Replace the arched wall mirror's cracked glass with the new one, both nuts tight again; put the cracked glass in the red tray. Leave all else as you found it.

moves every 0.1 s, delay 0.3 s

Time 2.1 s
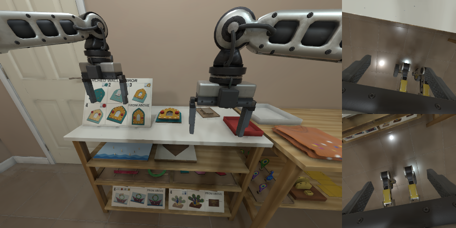C525 R530543313500600500599500489110e591500277 L446533346500600500599500489110e411497285 E506524

hold
B503500502
B512500509
B525500517
B537501525
L499501501 B546502532
R499500501 B553502538
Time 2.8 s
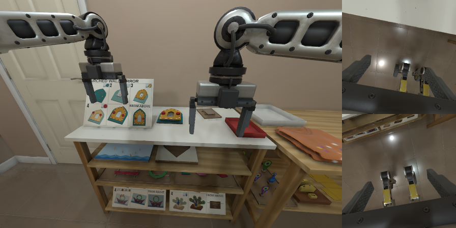C523 R528541318500600500600500491110e590498281 L443531350500600501600500491110e410495288 E506524

B559502542
B563502544
B563502544
B561503543
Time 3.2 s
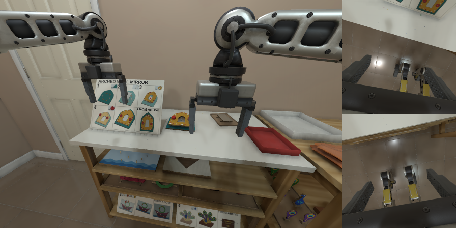C524 R527543315500600500599500489110e589500275 L443533349500600501599500489110e409496286 E506524

B557503540
B551502536
B543501530
B533501523
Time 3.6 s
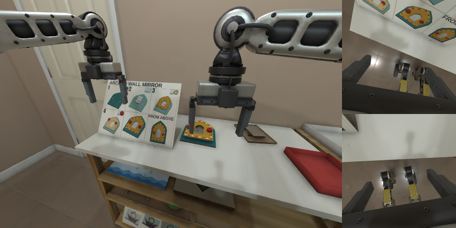C525 R531546315500600500599500490110e593504275 L446537348500600500600500490110e413500285 E506524

R500500499 B522500516
L501499499 B510500507
hold
R501499499
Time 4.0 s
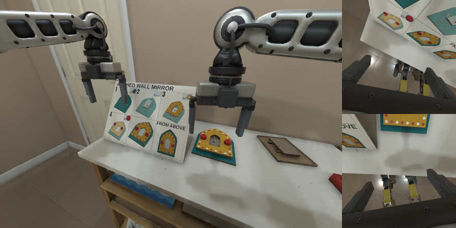C524 R530544317500600500599500489110e592501279 L446534350500600500599500489110e412497288 E506524

hold
hold
hold
hold
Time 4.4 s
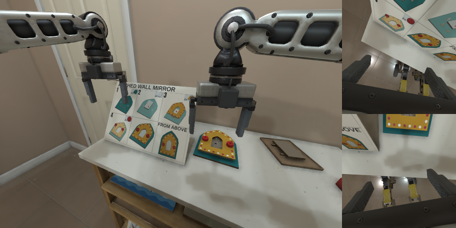C525 R531541312500600500599500489110e592498276 L447531346500600500599500489110e413494285 E506524

E486502
E459507
E425513
E397518
E382520
E384520
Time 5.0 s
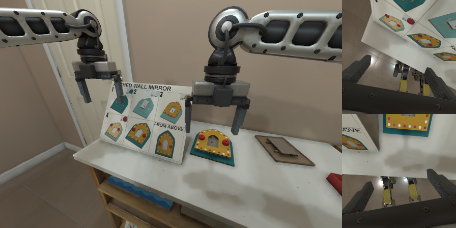C525 R529540313500600500600500492110e591498279 L444531344500600500600500492110e411494282 E503525

E403517
E437511
hold
hold
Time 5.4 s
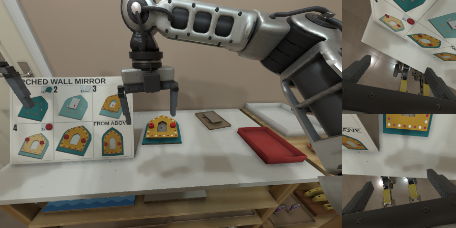C529 R485542319500600500594500535110e556500315 L395533311500600500594500535110e392496241 E476530

hold
hold
hold
hold
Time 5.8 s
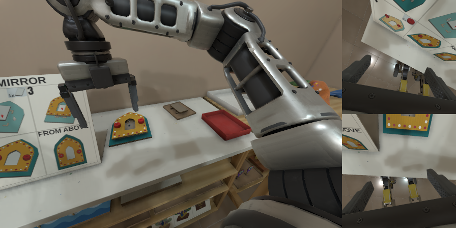C532 R464540306500600500580500559110e533497321 L380530273500600500580500560110e395493205 E464532

R500503504500511500497 L508504503502501501495
R500505509500524500500 L518509506504502501482
R501507513500534500495 L529514509507503502500
R501509515500541500490e505497499 L538519512509504503487
R500511516500546500500e505495498 L544521514510505504500
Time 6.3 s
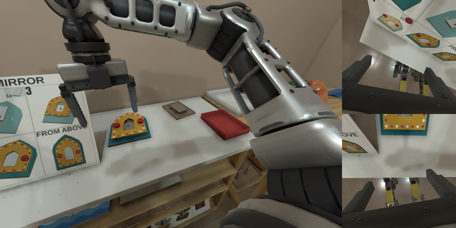C532 R463541307500600500587500550107e533497321 L382531274499600502581500559094e395493204 E463532

R500511517500548500495e504496498 L545522515511505504487
R501510517500548500500e503498499 L545522515511504504500
R501510517500548500495e503498499 L545521514510504504487
R501510517500549500500e502497498 L546521514510505505500
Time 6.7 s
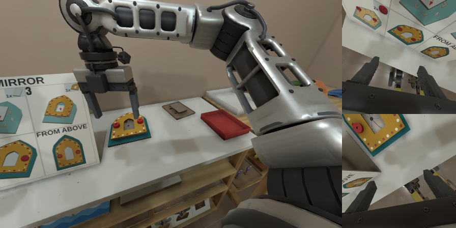C532 R463545313500600500599500488092e535496321 L399540279494599516584497554067e394494199 E463532

R500511517501549500495e501497498 L546522515510505505487
R500511517501548500500e500497498 L545522515510505505500
R501511517500548500495e500497498 L545521514510505505487
R501510517500548500500 L545521514511504505500
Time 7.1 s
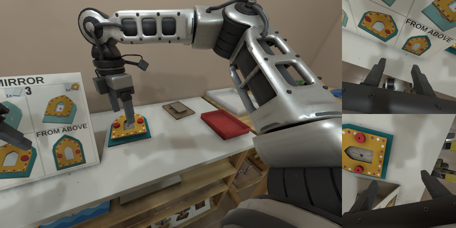C532 R464549321500600499565499424082e536495320 L419549286488594531588496547041e396492202 E463532

R500510517500548500495 L545521515511504505487e526487534
R500511517501548500500 L545521515510504505500e531489538
R501511517501549500495 L545521514510504506486e535494541
R501510518500549500500e498506503 L544521513510504506500e538499542
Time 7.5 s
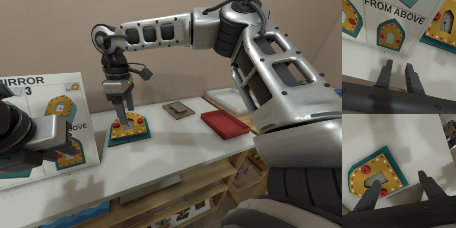C532 R464554329500600500497500400072e535494319 L439559292483587547591496541015e403487213 E463532

R500510517500548500495e498509506 L541519512509504505500e538503539
R500511517500548500500e498511507 L527519509506502503500
R500511517501548500495e498510506 L512518504
R501511517501549500500e499511506 L503511501
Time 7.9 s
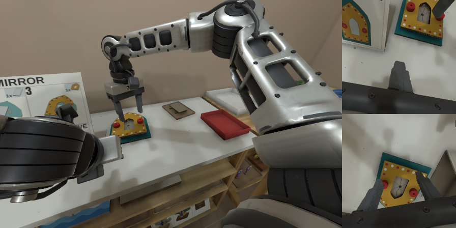C532 R464559336500600499430500429062e534494319 L458568298479577560594500534000e418484231 E463532

R501511517500549500494e498511505
R500510517500548500500e496509504
R500510517500548500496e496510505 L499500500500501500500
R501511517500547500500e496509504
